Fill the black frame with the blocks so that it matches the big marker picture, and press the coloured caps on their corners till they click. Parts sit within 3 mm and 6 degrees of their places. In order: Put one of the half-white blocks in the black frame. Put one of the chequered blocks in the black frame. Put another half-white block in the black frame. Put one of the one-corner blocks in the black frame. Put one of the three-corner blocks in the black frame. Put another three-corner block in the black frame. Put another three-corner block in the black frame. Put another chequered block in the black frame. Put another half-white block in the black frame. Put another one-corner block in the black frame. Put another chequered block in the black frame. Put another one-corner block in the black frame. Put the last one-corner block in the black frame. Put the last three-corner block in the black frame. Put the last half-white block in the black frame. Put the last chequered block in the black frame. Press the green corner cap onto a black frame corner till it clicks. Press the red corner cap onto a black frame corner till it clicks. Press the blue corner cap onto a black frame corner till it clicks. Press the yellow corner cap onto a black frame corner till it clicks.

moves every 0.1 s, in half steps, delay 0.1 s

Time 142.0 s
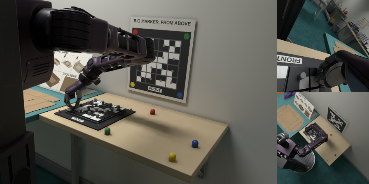C516 R429593496499600504406500466005t512530605i520548605m505548605r491536549l482534545e499526466

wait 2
Rt501503499i500499500m500499499
R498500500t500499500i500499500m500499500
R498498500t500498500i500502500m500502500
R499494498t500499500i500501500m500501500
R501480494t500498500i500503500m500503500
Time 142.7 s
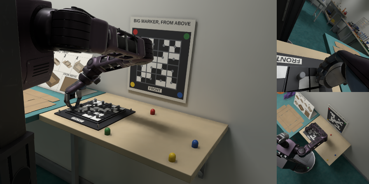C516 R429593496499600501406500466007t513529605i520548605m505548606r491536549l482534545e498526467

R510464486t500495500i500505500m500505500
R534462461500504500500t500488500i500512500m500513500r500499502l500500501e547466469
R559470437500506500500r500498503e570468443
R574482420498508500500r500499502l501498503e579478423
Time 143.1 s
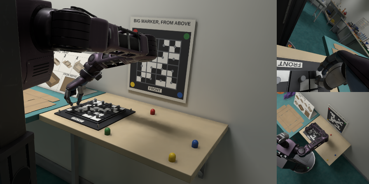C516 R432588493499600502406500467018t512524605i520554605m505554605r491535550l482534545e503522464

R577494414498508500500r500500502e576486412
R577500414498506500500r500500502l501499502e569484406
R577500414498506500500m501500500l500500502
R577500416498506500500r500500502
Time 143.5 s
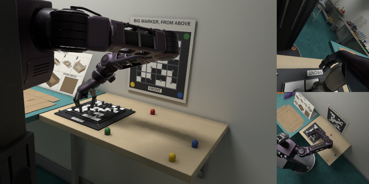C516 R449586476499600502404500472033t512516605i520562605m505562605r491534553l482532548e518518446

R579502415498508500500r500500502
R576508418499508498500
R568514424497506497500l500501501
R544522449496504499500
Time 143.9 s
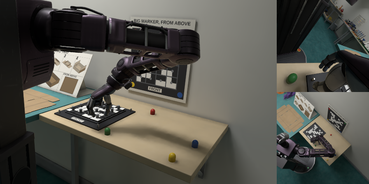C516 R465586459499600501402500478033t512516605i520562605m506562605r491534555l482532549e528516422

R523528475
R508520494
hold
hold
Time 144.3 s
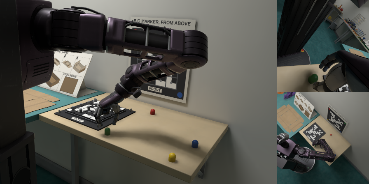C516 R472591451500600500402499480033t512516605i520562605m506562605r491534555l482533550e529517413

hold
R498518500t500501500m500499500
R498536500t500502500
R498538501t501507499i500498500m500497499r500500499
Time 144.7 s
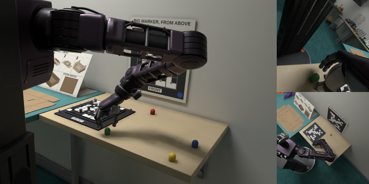C516 R472593451500600500402500479032t512516605i520562605m506562605r491534555l482533550e529517413

R498526501t500503500m500498500r501500500
R498514500t500505499m500497499r500500499
Rt500499500i500501500m499500500r500500501
Rt500499500i500499500m500499500
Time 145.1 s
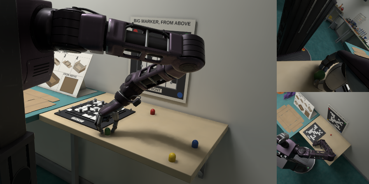C516 R472598451500600500402500480025t513521604i520560605m506559605r492534555l482533550e529520416

Rt500503500i500496500m500496500
Ri500496500
Rt500504500i500496500m500496500
Rt500504500i500496500m500496500
Ri500496500m500496500
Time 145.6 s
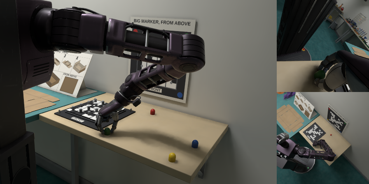C516 R472598451500600500402500480019t513524604i520556605m505555605r492534556l482533550e529520416

Rt500499500i500496500m500501500
Ri500496500m500501500
Rt500502500i499500500m500499500
Rt500508498i499499499m500496499r500500499l501500499
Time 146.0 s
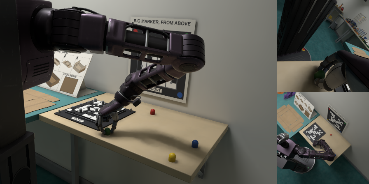C516 R472598451500600500402500480018t513523605i520552605m505555605r492534556l482533550e529520416

Rr500500497l501500498
R498496501t500506499
R499478504500504500500t500505499i500498500l500500498
R503458513500510500500t500506499i500497500m500496499r500500498l500500498
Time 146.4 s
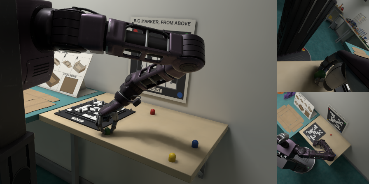C516 R472598452500600500402500480015t513525604i520553605m506554605r492534554l482533548e529520416

R512446542500520500500r500500498e504476493
R525446574500528500500r500500498l500500498e501476511
R533462599500534500500t500507498r500500498
R536480610500536500500m499495498l500501498
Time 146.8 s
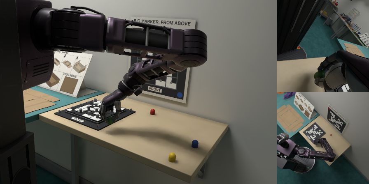C516 R475588460500600500400500492015t513525605i520553605m506554606r492534551l482533546e529516415

R538494611500536500500t500508498i499497499r500501498
R538498611502536499500i499496499
R538500611502536499500t500508498r500501498l500501499e486500556
R538500613500534498500l500501499
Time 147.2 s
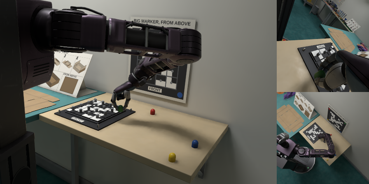C516 R483586482499600500402499518015t513526604i520553605m505554605r492534549l482534544e528516425

R538508611500534498500l500501499
R533518599502532499500
R523528566502526499500r500501499l500500499
R513530532502516499500
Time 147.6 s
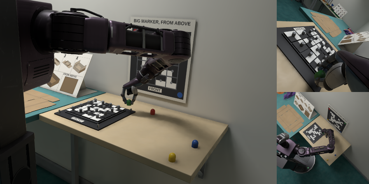C516 R490587505499600500409500541015t513526604i520552605m505554605r492535548l482535543e523518438

R504522509502508499500
hold
hold
hold
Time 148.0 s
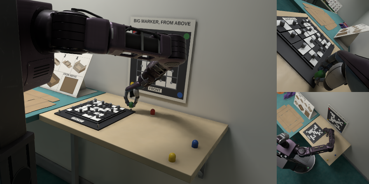C516 R492592509499600501412499547015t513526604i520552605m505554605r492536547l482535543e521521440

R499504498498500500500t500511497i500495499m500494498
R499508498t501518494i499492497m500490496l501500501
R499512498498500501500t502523491i499490496m500488495
R499516498i498490496
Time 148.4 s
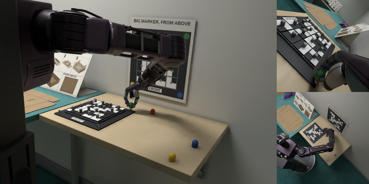C516 R492592509500600500412500547014t513526604i520552605m505554605r492536547l482535543e521521441

R499518498t502523491m499487495
R498516500i498490496m499487494l500500499
R496516499
R496514499
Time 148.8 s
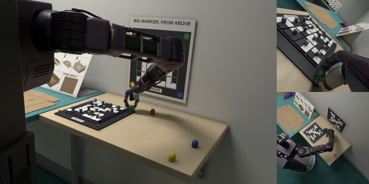C516 R492596509499600499412499548013t513527604i520551605m505553605r492536547l482535543e520524441

R498514500
R498516500
hold
hold
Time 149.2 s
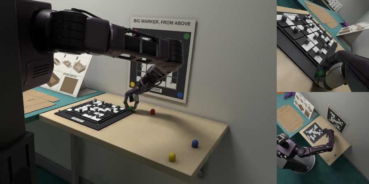C516 R492597509499600500412499548012t513526604i520550604m505552604r492536547l482535543e520525442

R498502500
R498492500
R498492500
hold
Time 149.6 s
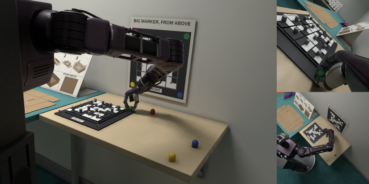C516 R492597509499600499412500547013t513526604i520551604m505552605r492536547l482535542e520524441

hold
R498496500t500513496i499495499m500494498
R498498500t501500500i500499500m500499500
Rt500498500i500502500m500502500
R498496500t500496500i500504500m500504500
Rt500491500i500510500m500509500r500500501l500499501
R499492498t499491499i500510500m500508500r500497503l500498504
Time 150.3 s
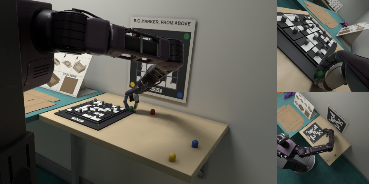C516 R492596509499600499412499548018t513523605i520553605m505555605r492536547l482535542e520524441

R500476498500502500500t500494500i500506500m500505500r500498505l500499503
R511456499500504498500t500499500r500499503l501498503
R544448497500510498500t500501500r500500502l500500504e516470479
R581454496500516500500r500501503e516474471
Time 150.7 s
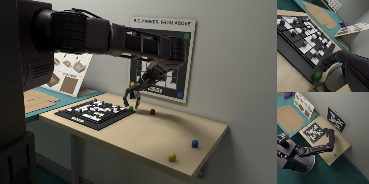C516 R493592509499600499413500549034t513515605i520562605m505562605r492534551l482533546e521522440

R603478493500520500500r500500504e512490478
R600502494500518498500
R573522496500514498500l501500501
R535528499500508498500
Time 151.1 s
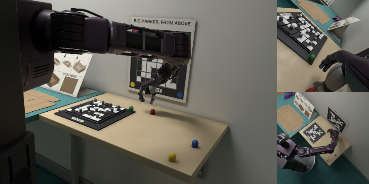C516 R512587508500600500419500559033t513517604i520562605m505562605r492534555l482533549e524519436

R511520499
hold
R499500498500502500500
hold
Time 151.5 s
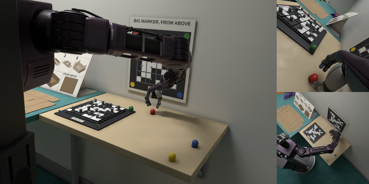C516 R517591508500600500421500562033t513517604i520562605m505562605r492534555l483533550e523522436

R498498500
R498500500t500501500i500501500
R498516500t500505499i500498500m500497499r500500499l500500499
R497532497t500503500i500497500m500497500r499500500l500499500
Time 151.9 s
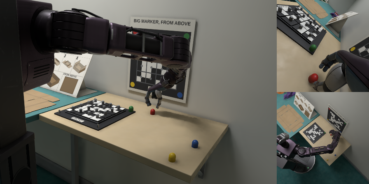C516 R517591508500600500422500563032t513517604i520562605m505562605r492534555l483533550e523522436

R496536499t500504500i500498500m500498500
R498526500t500500501i500499500l500500501
R498514500t500503500i500499500m500498500l500501500
Rt499499500m500499500l500501500
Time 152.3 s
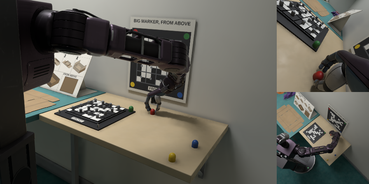C516 R517597508500600500422500562026t513521604i520560605m505560605r491534555l482533550e522526438

hold
Rt500504500i500496500m500495500l500499500
hold
Ri500496500m500495500
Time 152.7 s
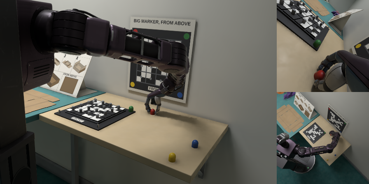C516 R517598508500600500422500563022t513522604i520557605m505556605r491534555l482533550e522526438

Rt500504500i500496500m500495500
Rt500499500i500496500m500499500
Rm500501500
Rt500501499i500499500m500499499
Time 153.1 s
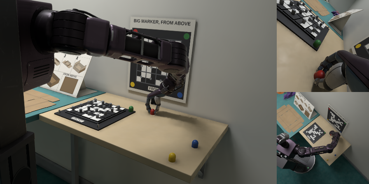C516 R517598508500600500422500563017t513523605i520553605m505553606r491534555l482532550e522526438

Rt500508499m500496499
R496496499r501500498l501501498
R496480501t500506499
R489460503i499498499r500500497
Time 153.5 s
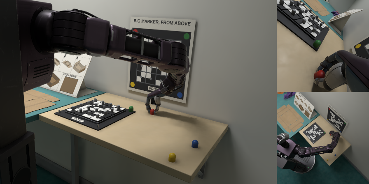C516 R517598508500600500422500563016t513525605i520553605m505553606r492534555l482533549e522526438

R463446515t500506498i499497499m500495498l500500498
R433444529r500500498l500500498e501466513
R410458537t500507498r500500498e493470529
R401478543r500500498l500500498e484482539
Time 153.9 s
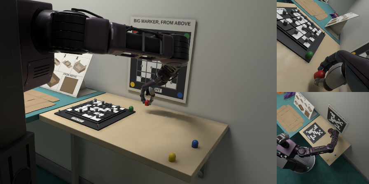C516 R508587512500600500422500563015t513525604i520553605m506553606r492534552l482533547e523520438

R396490544r500501498l500501498e476490546
R396496544e471496550
R396498544e466496553
R396500544e458492562
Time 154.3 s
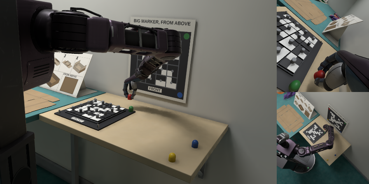C516 R487586521500600499422500563015t513525604i520553605m506553605r492534550l482534545e518517447

R398498545r500501499
R396498544t500508498
R396500544i500497499m499495498l500500499
R396500544t500509498r500501499
